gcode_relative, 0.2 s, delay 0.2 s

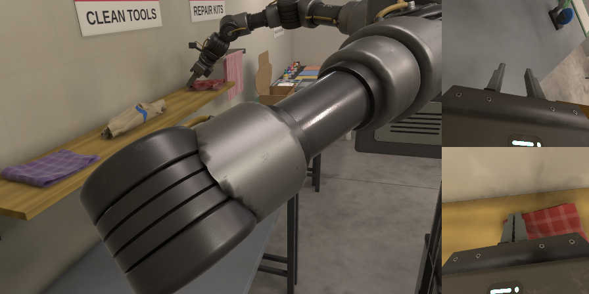R 796 -445 366, 68 -1 -73, 9 -99 10, 2. L 478 278 153, 35 -66 -66, -66 -67 33, 39. Base. Camera 128 759 637, 38 -84 -38, -92 -38 -8

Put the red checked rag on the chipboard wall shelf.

T1 G91 G1 X-0.6 Y5.8 Z0.7 A-0.3 B0.4 C0.0 S23.8
